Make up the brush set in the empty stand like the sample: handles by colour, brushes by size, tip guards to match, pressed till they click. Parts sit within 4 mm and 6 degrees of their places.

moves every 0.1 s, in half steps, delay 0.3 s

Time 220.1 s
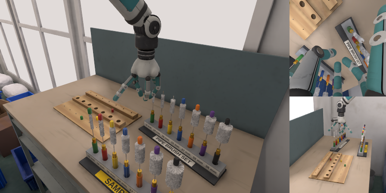C528 R501581399499600502572502431021t500481647i608465633m511515646r489515647l387463629e438456348

R413546536
R413546536500498500500
R413548536
R413548536
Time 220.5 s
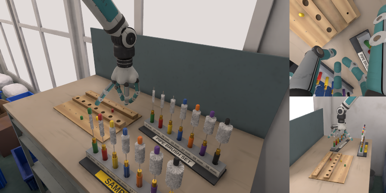C528 R481591408500600502573501431021t500481647i608465633m511515646r489515647l387463629e432455354

R414548534500500500500
R417550535
R422550532
R431548528
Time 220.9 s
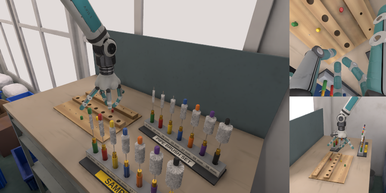C528 R462602417500600501573501432021t500481647i608465633m511515646r489515647l387463629e427458363

R453538518
R476526509
R492512502
hold
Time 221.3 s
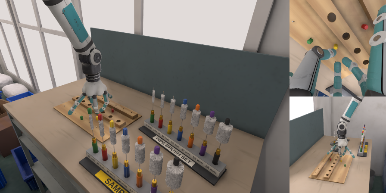C528 R446613424500600501573500432021t500481647i608465633m511515646r489515647l387463629e421464373

hold
hold
hold
hold
hold
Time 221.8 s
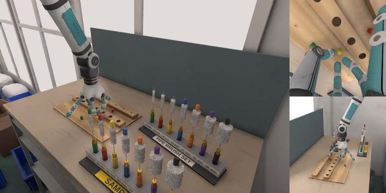C528 R445616425500600501573501432021t500481647i608465633m511515646r489515647l387463629e420467375

hold
R506504495498498501500
R510512493
R508524494
R503530496499500498500t500502500i505498496m499499500r502498500
R501528497t500506500m497496500r503496500
R499520498r504495500
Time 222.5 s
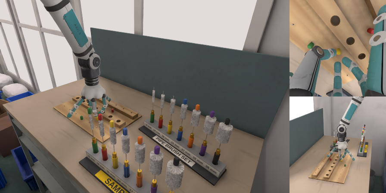C528 R446617424499600500574501432021t500481647i608465633m511515646r489515647l387463629e421468376

Rt500506500m497496500r504495500
Rt500504500i501500499m497496500
Rt500504498i500500501m498498499r502497498l501501501
Rt500507495i495502504m497495496r504494495l504502504
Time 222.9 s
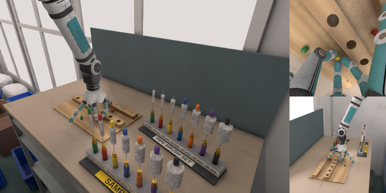C528 R446624424500600499574500432014t500486647i612463630m509512647r491512647l387463629e423473378

Rt500509493i494502505m495494494r505493494l506502505
R501486497t500509494i492503507m495494495l506502505
R505470496t500510495i495502504m495494496r505493495l506502505
R522450490i497501502l506502505
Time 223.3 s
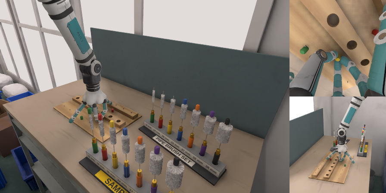C528 R446624424500600500574500432009t500488647i612463630m508511647r493510647l388464630e423473378

R542438480i498501501l506502504
R562432473m495493496l506502504
R576434469500502500500i502499499r505492496l506502504
R581438466l507502504
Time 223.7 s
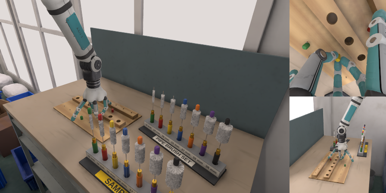C528 R448618423500600500574500432009t500489646i600468640m508510646r493510646l396466636e423469375

R583440465l507502504
R585442465r505492495l506502504
R586442466498502501500l506502503
R585444465
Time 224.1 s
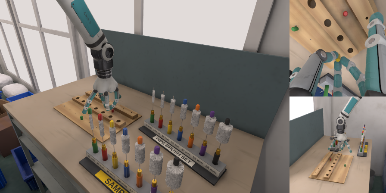C528 R464604417500600500573500432009t500489646i598468641m508510646r493510647l403469641e427461366

R585444465i499500500l501500500
R585446465l501500500
R586446466501502497500i498501501
R588446466i496502503
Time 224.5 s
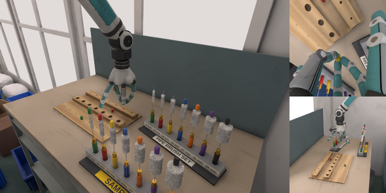C528 R483592410499600499573500431008t500489646i600467640m508510646r493510647l411471645e432458357

R587446464i495502503m494494496
R587448464
R587450464500502500500i499500500l499500500
R583458465i499500500
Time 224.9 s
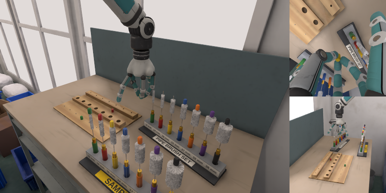C528 R502580403500600500572500431008t500489646i598468641m508510646r493510647l412471645e438457351

R576466469i498501501
R555482476
R534494484i497501501
R514500491
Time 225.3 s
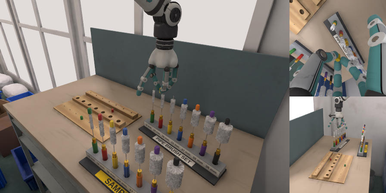C528 R521570396500600500571500430008t500489646i594470643m507510646r493510647l411471645e444460346

hold
hold
hold
hold
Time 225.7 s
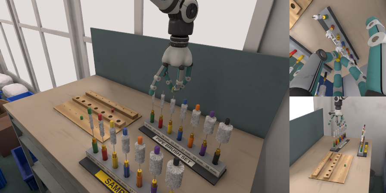C528 R530568392500600500571500430008t500489646i590471645m507510646r493510647l411471645e448464345

hold
R501506497499500498500t500516490i502499499m492488492r509487491l498499499
R502514495t500524482m487482485r513481484
R502518495t500525481i501500500m486481484r514480483l499500499
R502520495499500498500i499500501
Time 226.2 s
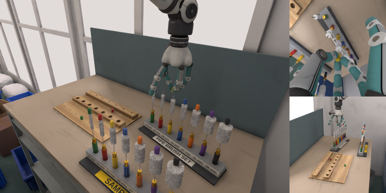C528 R530568392500600500571500430008t500489646i590471645m507510646r493510647l411471645e448464345

R501520497l501500500
R497518499t500524482i498501501
R499518498r514480483l501500501
R498520496
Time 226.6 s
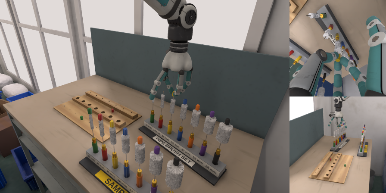C528 R530572392501600499571498430007t500490646i591470644m507510646r493510646l410471644e449465346

R498524496
R498530496
R498528496
R496522495
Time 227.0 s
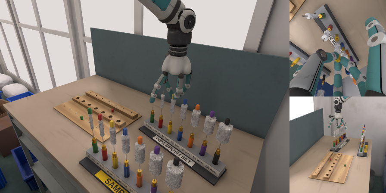C528 R530575392502600499571498430007t500490645i589471645m507510646r493510646l410471645e450467347

R496512495
R496500495
R496490495
R496482495
R496478497
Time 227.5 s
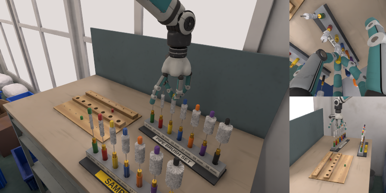C528 R530576392502600499571498430006t500491645i589471645m508509646r493509646l411471645e451467347

R498482496
hold
hold
R499496498
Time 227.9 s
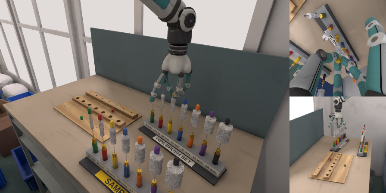C528 R530574392501600499571498430006t500491645i589471645m508509646r493509646l411471645e450466346

hold
hold
hold
R499506498
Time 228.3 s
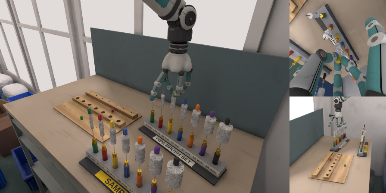C528 R530573392501600499571498430006t500491645i589471645m508509646r493509646l411471645e449466346

R499514498
R499518498
R498516496t500518488m489486489r511485489
R498510496t500506497m496495497r504495497
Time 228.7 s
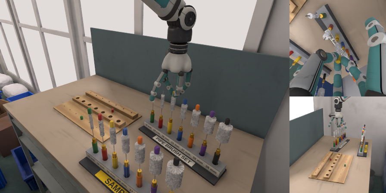C528 R530574392501600499571498430006t500491645i589471645m508509646r493509646l411471645e449466346

R498504496t500499500m500501500r500501500
hold
R498504496t500499499m500500499r500500499
Rm500500499r500500499
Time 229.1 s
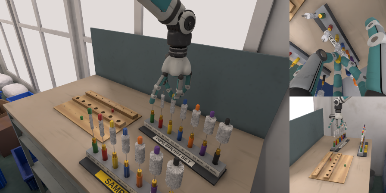C528 R530576392502600499571498430008t500490645i589471645m508510646r493510647l411471645e450467347

Rt500498500m502502500r498502500
Rt500496500m503504500r497504500
Rt500496500
R499496498t500497500i509497495m501502500l491497495
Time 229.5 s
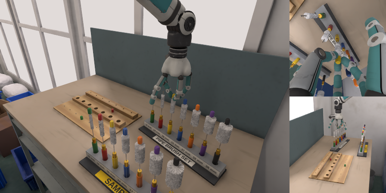C528 R530576392501600499571498430011t500488645i589471645m509511646r492511646l411471645e450467347

Rt500497501i515495491l487496492
Ri515495490m500501501l485495491
R499496498i514495490l487496491
R498484496t500499501i510497492l489497491
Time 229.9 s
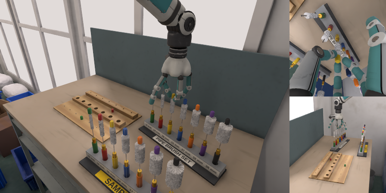C528 R530576392501600499571498430019t500484645i593470643m511514646r489515646l407469643e450467347

R496468500t500499501i507498494l495498495
R484446508500504500500
R467432520500506500500i502499498l498499498
R441452539501506502500
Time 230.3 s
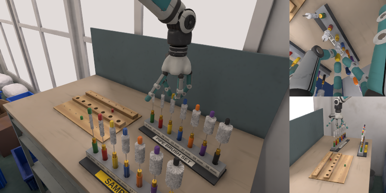C528 R530574392501600499571498430022t500482646i610465632m511515647r489515646l392465634e450466347

R419488558501506502500
R413520563500506500500
R415536560500506500500
R418546556501506502500
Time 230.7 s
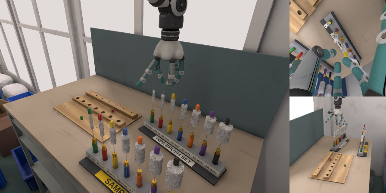C528 R521564398501600499568499427022t500481647i612464629m511516647r489515646l394465635e444460347

R420550555503506501500
R420554555503506501500
R421556553501506502500
R423558552501506502500
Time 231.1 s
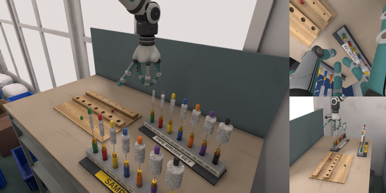C528 R502572412501600499565499424022t500481647i612464629m511515647r489515646l394465635e437458353

R425558553502506499500
R426560550502506499500
R426564550501506502500
R430568548501506502500
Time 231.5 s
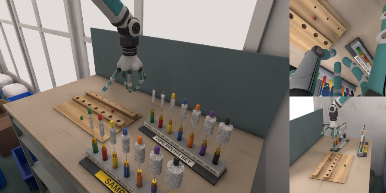C528 R485585425500600499561499421022t500481647i612464629m511515647r489515646l394465635e432461361

R433572545503506501500
R441574539503506501500
R453572531503506501500
R471556518
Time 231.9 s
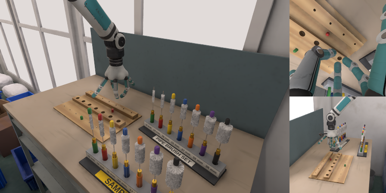C528 R470600436500600499557499418022t500481647i612464629m511515647r489515646l394465635e429468371

R488536508
R497516499
hold
hold
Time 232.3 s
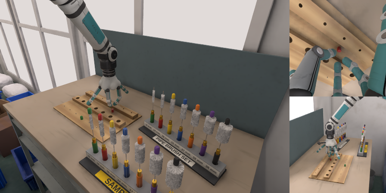C528 R461615443500600500555500416022t500481647i612464629m511515647r489515646l394465635e426478379

hold
hold
R505504496498502501500
R509510496496504502500
R509522496495504504500
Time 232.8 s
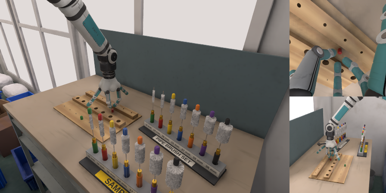C528 R461616443500600500555501416022t500481647i612464629m511515647r489515646l394465635e427480380

R505530496495504504500t500502500m499498500r501499500l494498494
R501528497499502503500t500505500m497496500r503497501
R498518496t500505500m497496500
R498508496t500505500m497495500r503496500
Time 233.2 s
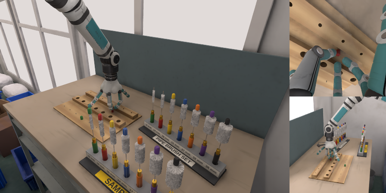C528 R462620442497600498553499415022t500481647i612464629m511515647r489515646l393465635e428483381

Rt500505500m496495500r503495500
R499498498t500504498i499500501m498497498r502496498l496499496
Rt500506496i496501504m496495496r504494496l498500498
R498496496t500509494i494502505m495493494r506493494l502501501
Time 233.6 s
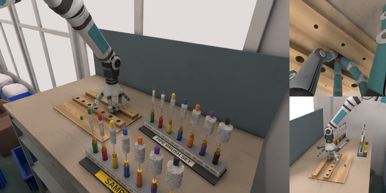C528 R462624442496600497552500415012t500487647i612464629m508511647r492512647l392465633e429487382

R501484497i494502505l504501503
R503468496t500510495i494502505l504501503
R516448486i494502505m495494496l502501502
R532430474i494502504
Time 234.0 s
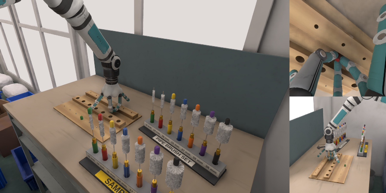C528 R462623442497600497552500415008t500488646i608465633m507510646r493510646l396466636e429487382

R548422462501498497500i494502504l500500499
R558422455i494502504r505493496
R564422452500498500500i493502504l502501501
R566424452500498500500l506502504
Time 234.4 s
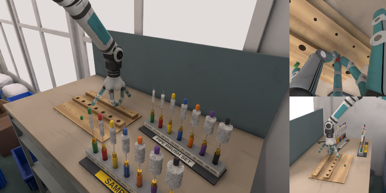C528 R467611439497600498552500415008t500489646i601467639m507510646r493510646l400467640e430479378

R566426452
R566428452499498498500i496502502
R567428451501498497500
R567430449i496501502
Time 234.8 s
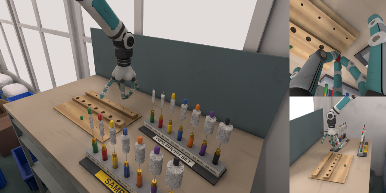C528 R481595429498600499554500416008t500489646i594469643m507510646r493510647l404469642e433469369

R568430448499498498500
R570432447499498498500
R570436447
R572442446502498499500
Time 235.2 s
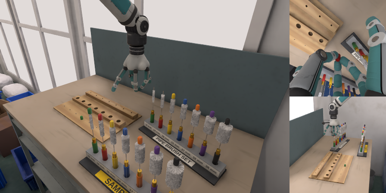C528 R496580418499600499555500416008t500489646i590471645m507510646r493510647l407470644e436462359

R572456446
R567474449499498498500
R544500466
R519516484
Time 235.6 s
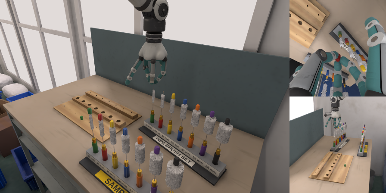C528 R512567407500600500556500417008t500489646i589471645m507510646r493510647l407470644e439459352

R504516494
hold
R499498498
hold
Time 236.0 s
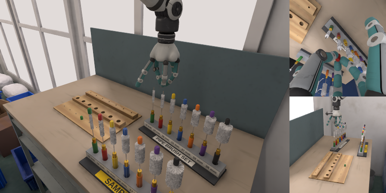C528 R520567401500600499557499418008t500489646i589471645m507510646r493510647l407470644e444461349

Rt500512493i501500499m495491495r507491494l499500499
R503504496502500504500t500520486i503499498m490485489r512485488l498499498
R507512497503500507500t500525481i502500499m487481485r514481484l499500499
R507518497504500509500i501500500l502500501
R505520496503500507500i499501501r513480484l504501502
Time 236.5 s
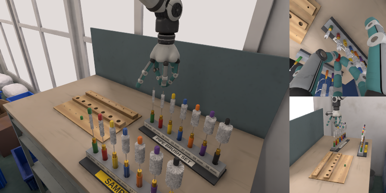C528 R520568401500600499557499418008t500489646i589471645m507510646r493510647l407470644e444462349

R500520496m486481484
R498520496501500502500
R498520496
R499522498i499500500l502501501
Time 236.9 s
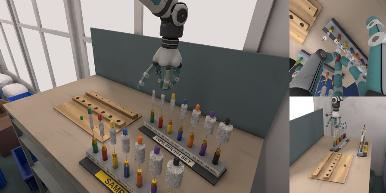C528 R522571401495600502557504418007t500490645i591470644m507510646r494511646l408470644e447466349

R498524496
R496530497
R496528497
Rm491483488
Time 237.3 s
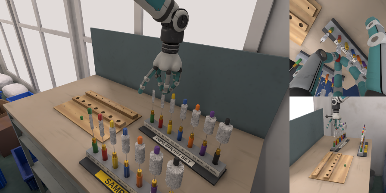C528 R522575401494600502557505418007t500490645i590471645m507510646r494510646l410471645e449467350

R496508495m490484488
R496496495
R496486495
R496478497
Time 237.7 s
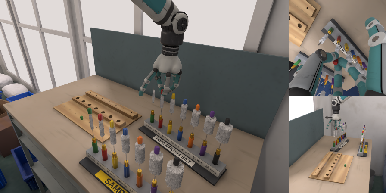C528 R522577402494600502557505418004t500490645i589471645m503507643r494510646l411471645e449468351

R498476496t500522484i499500500m491486489r513481485
R498482496t500517489i499500501m493489493r510485489l501500500
hold
hold
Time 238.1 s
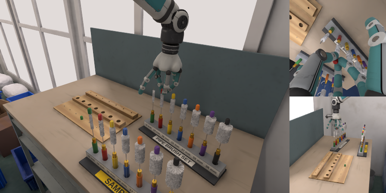C528 R522574401494600502557505418004t500490645i589471645m503507643r494510646l411471645e448467350

R499498498m493489492l499500500
hold
hold
R499506498
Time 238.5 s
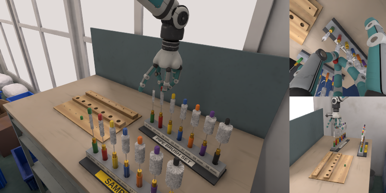C528 R522573401494600502557505418005t500489646i589471646m503507644r493510646l412471645e448466350

R499516498
R498520496
R498518496t500514491m495492494r508489492
R498510496t500505497m498497498r503496497
R498506496t500499500m500501500r500501500
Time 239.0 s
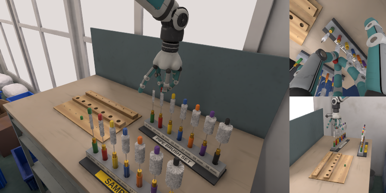C528 R522574401494600502557505418005t500489646i588471646m503507644r493510646l411471645e448467350

Rm501501500r500501500
R499504498r500501500
Rt500499499m501501500
Rt500497499m501503500r499502499
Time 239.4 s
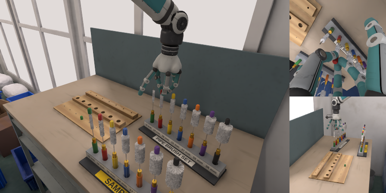C528 R521576401494600502557505418007t500488646i588471646m504507644r492511647l411471645e449468350

Rt500494500i508497496m504505501r497503499l492497496
Ri513496492m505506502l487496492
Rt500497501i517495489r498502500l487496492
Ri516495489m503503502l487496491
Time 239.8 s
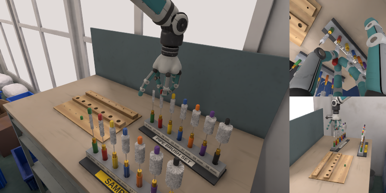C528 R521577401494600502557505418010t500486646i588471646m505508644r492513647l411471645e449468350

Rm502502501l489496491
Ri507498494l491497493
Rl494498495
Ri503499497
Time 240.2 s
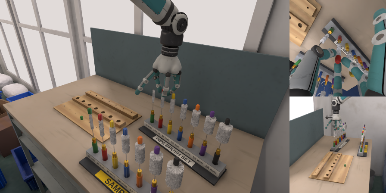C528 R521577401494600502557505418020t500481646i605466636m510514646r489515646l397467637e449468350

hold
R498494496
R498484496
R496470497
